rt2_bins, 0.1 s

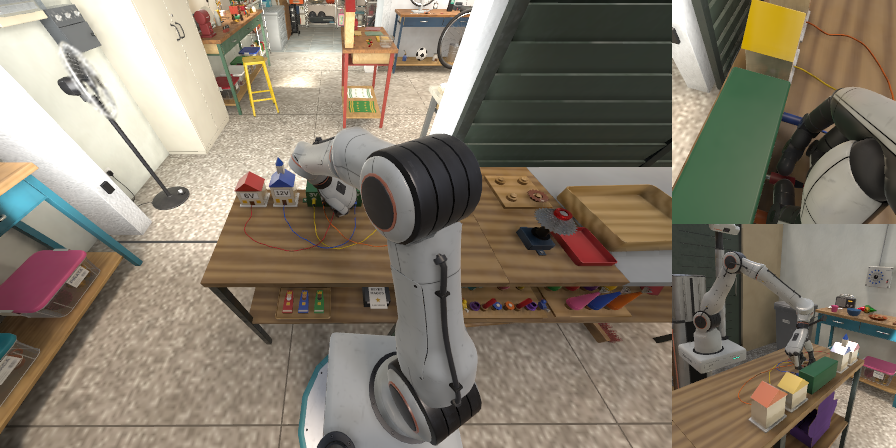R 634 206 901, 36 26 -90, -5 -95 -30, 0, tips 23 52 154, 28 79 158, 9 64 89, -14 61 80, -31 59 72. Camera 17 162 1516, 64 4 -77, 6 -100 0

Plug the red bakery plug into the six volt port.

0 129 128 128 128 128 128 255 129 128 128 128 128 128 128 128 128 128 128 128 128 128 128
